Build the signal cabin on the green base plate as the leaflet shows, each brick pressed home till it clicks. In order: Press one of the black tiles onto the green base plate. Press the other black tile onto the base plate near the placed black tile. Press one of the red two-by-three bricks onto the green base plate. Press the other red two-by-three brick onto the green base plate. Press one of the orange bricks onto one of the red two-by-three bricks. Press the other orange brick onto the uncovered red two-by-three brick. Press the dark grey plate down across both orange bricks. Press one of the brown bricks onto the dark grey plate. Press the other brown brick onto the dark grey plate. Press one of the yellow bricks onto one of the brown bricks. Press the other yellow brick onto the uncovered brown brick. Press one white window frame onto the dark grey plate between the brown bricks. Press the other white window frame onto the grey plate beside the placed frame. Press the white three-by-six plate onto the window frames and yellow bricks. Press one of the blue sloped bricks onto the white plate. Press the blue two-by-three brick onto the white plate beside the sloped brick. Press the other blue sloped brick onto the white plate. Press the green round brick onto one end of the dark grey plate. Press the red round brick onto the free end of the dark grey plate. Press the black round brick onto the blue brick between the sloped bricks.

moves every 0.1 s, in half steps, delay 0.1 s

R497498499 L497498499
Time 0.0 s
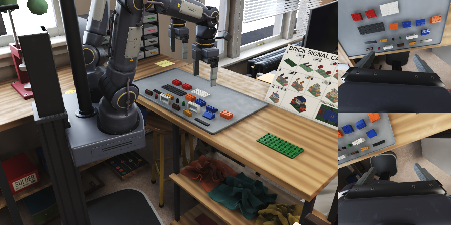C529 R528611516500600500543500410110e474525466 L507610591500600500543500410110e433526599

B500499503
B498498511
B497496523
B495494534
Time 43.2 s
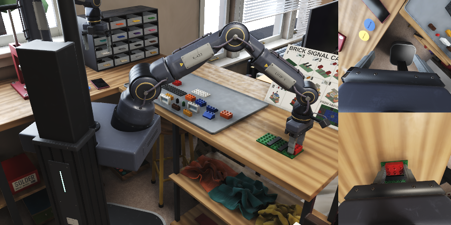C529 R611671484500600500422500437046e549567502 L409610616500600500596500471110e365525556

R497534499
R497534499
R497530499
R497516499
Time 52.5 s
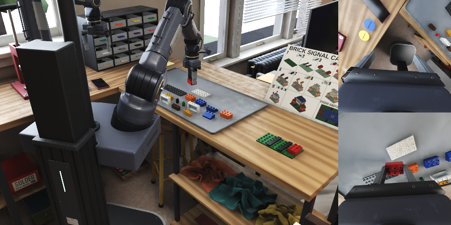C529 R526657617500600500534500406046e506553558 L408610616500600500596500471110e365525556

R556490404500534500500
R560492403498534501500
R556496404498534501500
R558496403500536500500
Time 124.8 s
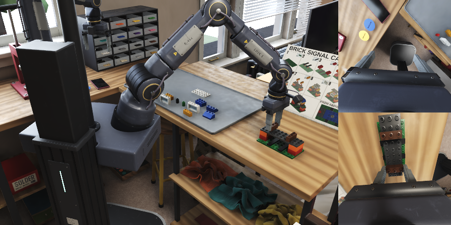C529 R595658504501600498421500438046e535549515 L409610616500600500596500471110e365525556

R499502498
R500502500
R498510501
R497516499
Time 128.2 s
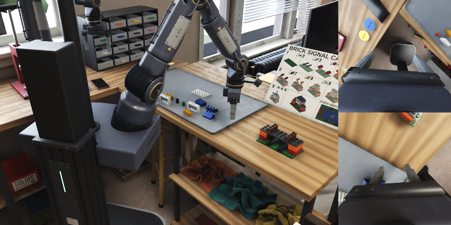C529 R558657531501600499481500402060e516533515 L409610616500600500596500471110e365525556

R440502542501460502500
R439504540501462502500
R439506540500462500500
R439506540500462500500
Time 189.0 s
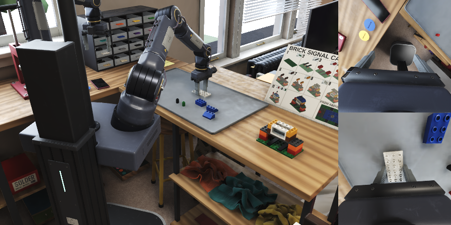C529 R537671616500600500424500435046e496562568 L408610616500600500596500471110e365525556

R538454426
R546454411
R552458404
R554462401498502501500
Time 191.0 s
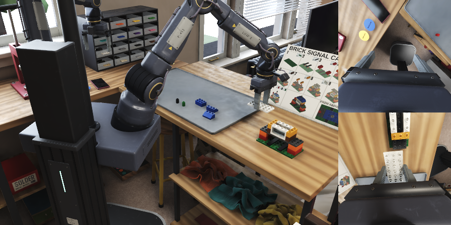C529 R590644518500600500422500437046e526542520 L409610616500600500596500471110e365525556

R548504406
R543512418
R531516441
R518520463
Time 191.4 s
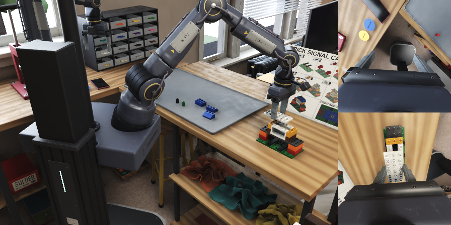C529 R600646500500600500422500437046e535548515 L409610616500600500596500471110e365525556

R506516484
hold
R497500499
hold
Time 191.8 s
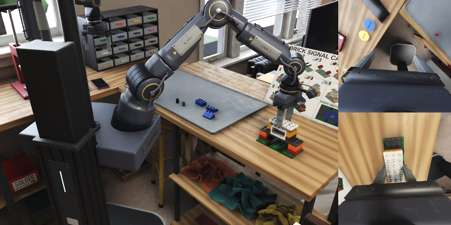C529 R602649497500600500422500437046e536550514 L409610616500600500596500471110e365525556

hold
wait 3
R496496502
hold
R497498499
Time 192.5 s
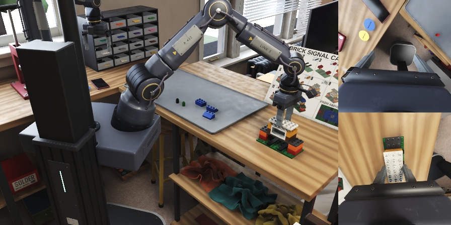C529 R602649497500600500422500437046e536550514 L409610616500600500596500471110e365525556

hold
hold
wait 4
R497500499501502502500
R496504497499502503500
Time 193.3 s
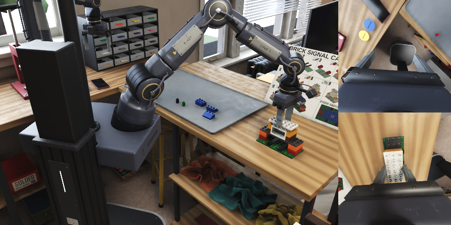C529 R602649497500600500422500438046e537550514 L409610616500600500596500471110e365525556

hold
R499504498
hold
R497502499
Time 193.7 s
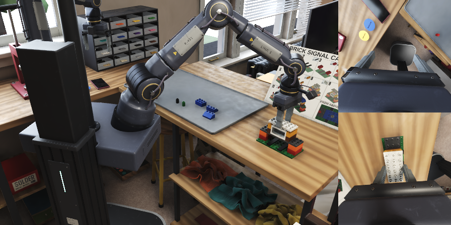C529 R602650497499600500421499438046e537551515 L409610616500600500596500471110e365525556

R497502499
hold
R497502499
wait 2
R497516499
R497528499
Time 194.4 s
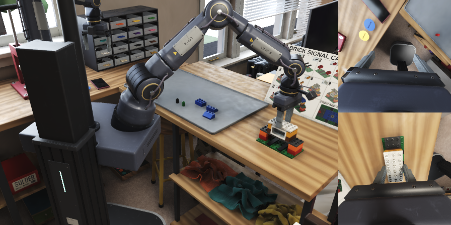C529 R602651497499600499421499438046e537551515 L409610616500600500596500471110e365525556

R497540499
R497550499
R497550499
R497540499
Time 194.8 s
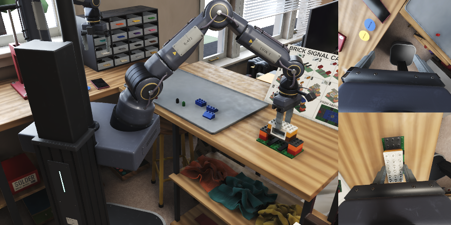C529 R602652497500600500421500438047e538552515 L408610616500600500596500471110e365525556

R497524499
R497506499
R497502499
hold
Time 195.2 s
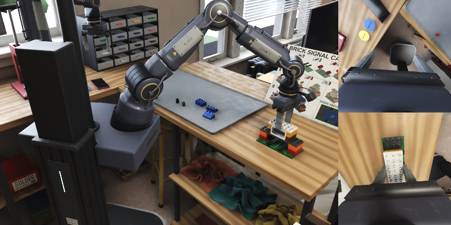C529 R602652497500600499421500438046e538552515 L409610616500600500596500470110e365526556

hold
hold
R499498498500500500500
hold
hold
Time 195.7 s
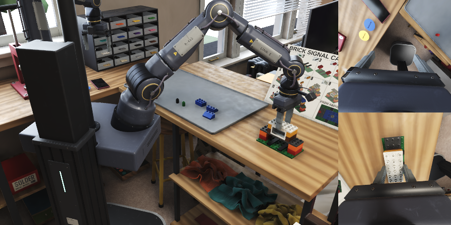C529 R602652497500600499421500438046e538552515 L409610616500600500596500471110e365525556

hold
hold
R497498499500500500514
hold
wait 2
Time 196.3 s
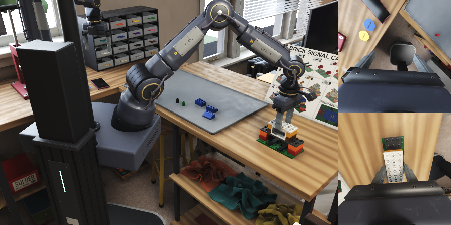C529 R602652497500600499421500438059e538551515 L409610616500600500596500471110e365525556

R496496500
R493488503
R485480514500498500500
R470476534501490502500
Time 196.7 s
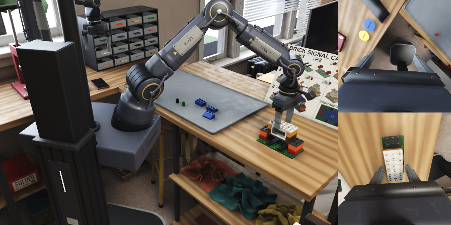C529 R601651498500600499422499438060e537551515 L409610616500600500596500471110e365525556

R458476551500482500500
R453484558500472500500
R454492553500466500500
R458500551500462500500
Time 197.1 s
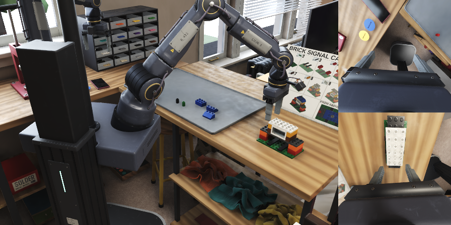C529 R592647509500600499434499425060e529543517 L409610616500600500596500471110e365525556

R458502551500460500500
R458504551500460500500
R458504551500462500500
R458504551501462502500
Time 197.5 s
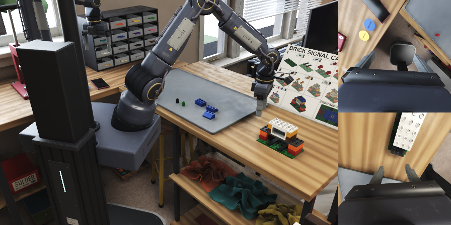C529 R584648520500600499458499409060e524539517 L409610616500600500596500471110e365525556

R458506551501462502500
R459508549502462499500
R459508549502462499500
R459508549500462500500
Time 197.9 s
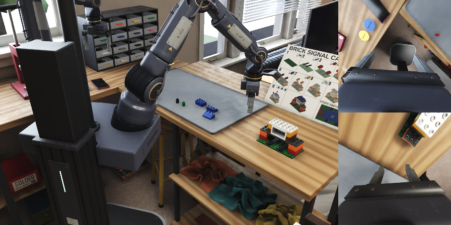C529 R576650531500600500484500401060e520537518 L409610616500600500596500471110e365525556

R458510551500462500500
R460512550500464500500
R458512551500462500500
R461512548500462500500
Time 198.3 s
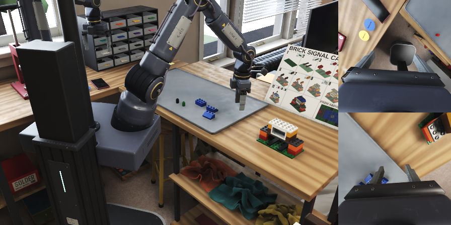C529 R568652540500600499508499400060e519536520 L409610616500600500596500471110e365525556

R459514549500462500500
R459514549502462499500
R460514550500462500500
R461514548501462502500
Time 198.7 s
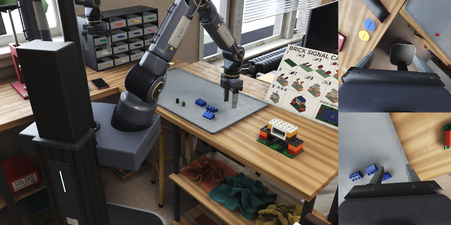C529 R560655551501600500535500406060e517536523 L409610616500600500596500471110e365525556

R460516550501462502500
R458520551500462500500
R457522554502466499500
R455526555502474499500
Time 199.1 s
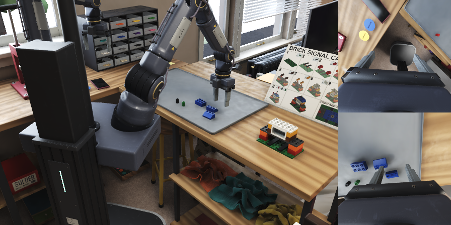C529 R552659562500600500559500420060e517538528 L409610616500600500596500471110e365525556

R462526545500486500500
R472524534
R485518516
R494510505
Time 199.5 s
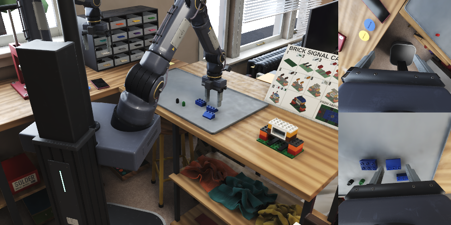C529 R545665571500600500567500426060e516542537 L409610616500600500596500471110e365525556

hold
hold
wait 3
R501498497
hold
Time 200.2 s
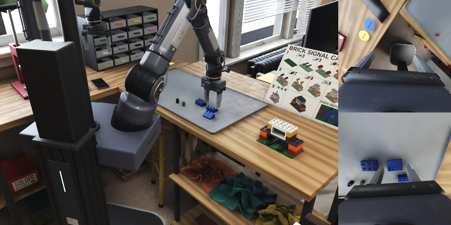C529 R545665571500600500567500425060e516542537 L409610616500600500596500471110e365525556

hold
hold
R499510498
R499522498
R499528498
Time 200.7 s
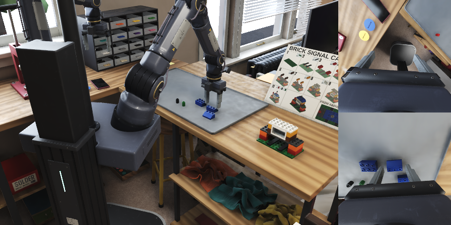C529 R545668571500600500567500425060e517543538 L409610616500600500596500471110e365525556

R499528498
R497516499
hold
hold
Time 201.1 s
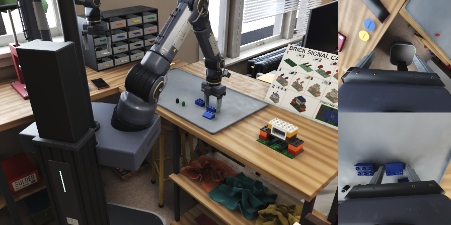C529 R545672571500600500566500425060e518546540 L409610616500600500596500471110e365525556

R499498498
R499498498500500500460
R499498498500500500460
R499498498500500500460
R499498498502500499460
R499498498502500499490
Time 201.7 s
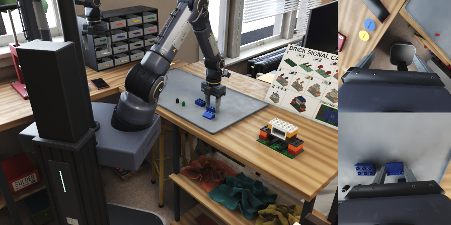C529 R545672571500600500566500425047e518546540 L409610616500600500596500471110e365525556

R499498498500500500490
R499498498500500500490
R502488495500500500500
R506476488
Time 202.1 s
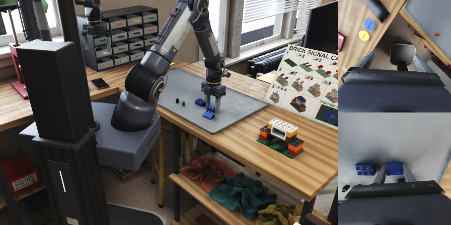C529 R545671571500600500566500425046e518545539 L409610616500600500596500471110e365525556

R520460473500508500500
R534450455500516500500
R542450444500526500500
R541458443500534500500
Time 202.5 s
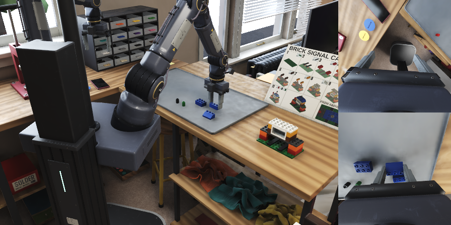C529 R551663564500600500561500421046e518540531 L409610616500600500596500471110e365525556

R541466443500538500500
R540470445500538500500
R542472444498538501500
R542472444500538500500
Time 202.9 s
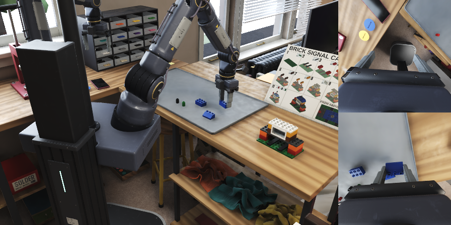C529 R559656553500600500538500407046e518537524 L409610616500600500596500471110e365525556

R543474442500540500500
R540476441500540500500
R541476443500538500500
R542476440499538498500
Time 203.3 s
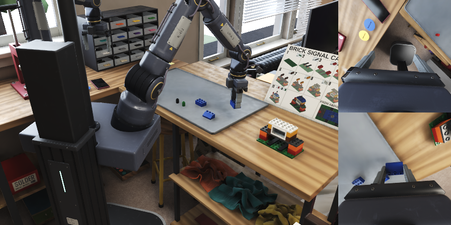C529 R567652542500600500513500401046e518536520 L409610616500600500596500471110e365525556

R542478444499538498500
R543480442500538500500
R545480441500538500500
R544482439500538500500
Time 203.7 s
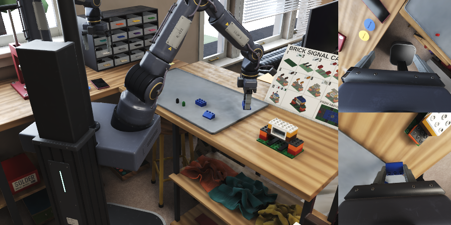C529 R577647529500600500482500402046e520536516 L409610616500600500596500471110e365525556

R543484442500538500500
R543484442500538500500
R543486442500538500500
R542486440499538498500
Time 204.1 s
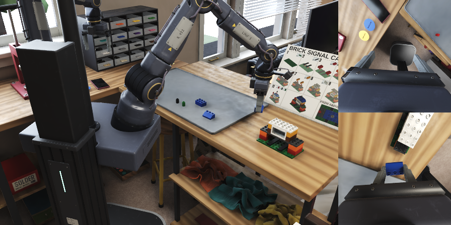C529 R587644517500600500456500410046e524539515 L409610616500600500596500471110e365525556

R544488439499538498500
R543490442500538500500
R547494435500538500500
R548496433500536500500
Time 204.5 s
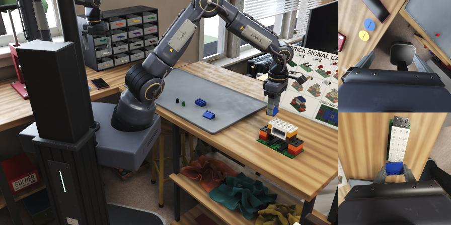C529 R595642506500600500436500424046e529542515 L409610616500600500596500471110e365525556

R547504435501526497500
R541514443501514497500
R527520460500506500500
R513518481
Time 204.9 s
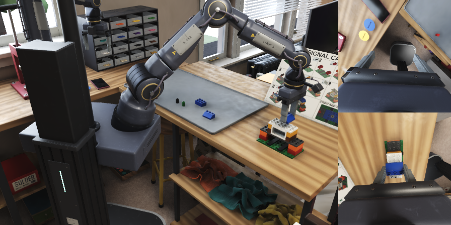C529 R605643493500600500422500437046e537550512 L409610616500600500596500471110e365525556

R504510494
hold
hold
hold
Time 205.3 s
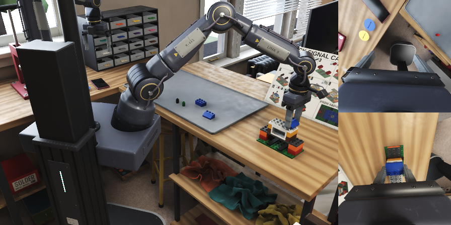C529 R607646490500600500421500438046e540553511 L409610616500600500596500471110e365525556

hold
hold
R496496500
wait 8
R497502499
R497506499
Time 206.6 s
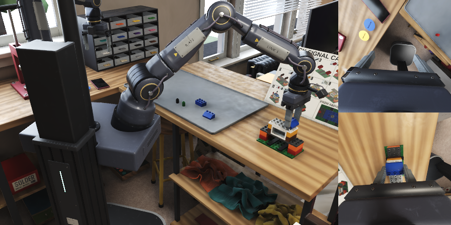C529 R607646491500600500421500438046e539553511 L409610616500600500596500471110e365525556

R497506499
R497502499
R497502499
R497502499
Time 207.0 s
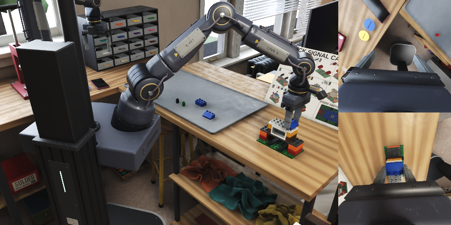C529 R607647491500600500421500438046e540553511 L409610616500600500596500471110e365525556

R499502498
R499502498
R497512499
R497522499
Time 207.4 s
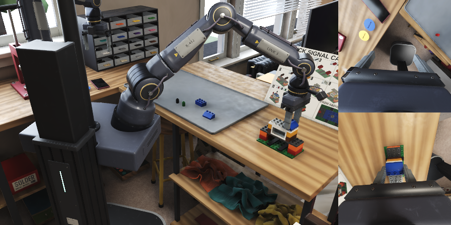C529 R607648491500600500421500438046e540554511 L409610616500600500596500471110e365525556

R497530499
R497534499499500503500
R497534499
R497532499
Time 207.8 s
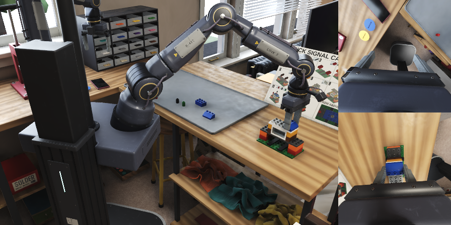C529 R607649491500600500421500438046e541555512 L408610616500600500596500471110e365525556

R497518499
R497502499
R497500499
hold
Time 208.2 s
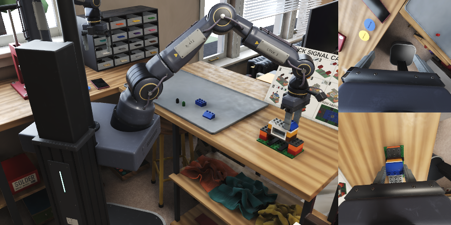C529 R607649491500600500421500438046e541554511 L408610616500600500596500471110e365525556

hold
hold
R497498499500500500514
hold
hold
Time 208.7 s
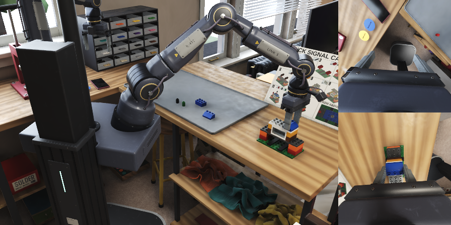C529 R607649491500600500421500438046e540554511 L409610616500600500596500471110e365525556

hold
hold
R497498499
R496496500
R494488505
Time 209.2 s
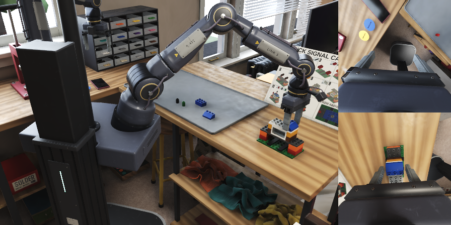C529 R607649491500600500422499438060e540554512 L409610616500600500596500471110e365525556

R486478513
R469476537500494500500
R449478560500486500500
R440486573500474500500
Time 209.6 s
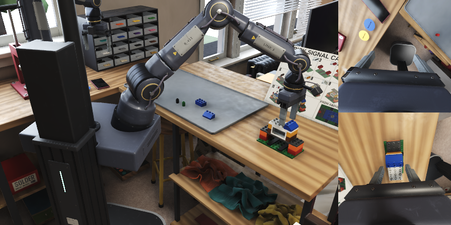C529 R601645498500600500424499434060e534548514 L409610616500600500596500471110e365525556

R437494577500464500500
R440500573500460500500
R440504573500460500500
R440506573501460502500
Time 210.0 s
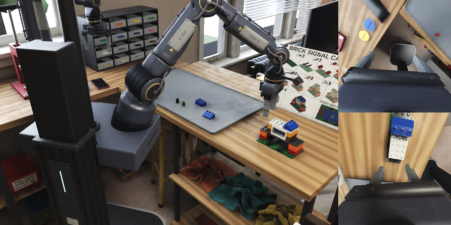C529 R590645512500600499442499419060e527541516 L409610616500600500596500471110e365525556

R440508573501460502500
R439510576502460499500
R440510573502460499500
R440512573500460500500
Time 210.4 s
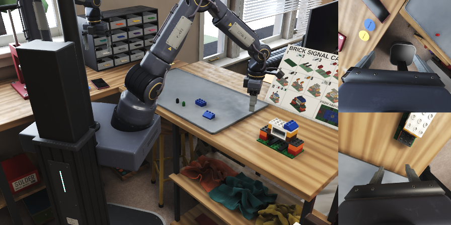C529 R576647530500600500471500404060e519536517 L409610616500600500596500471110e365525556

R442512572500460500500
R441514575500460500500
R442514572500462500500e483500528
R442516572500460500500e484502532
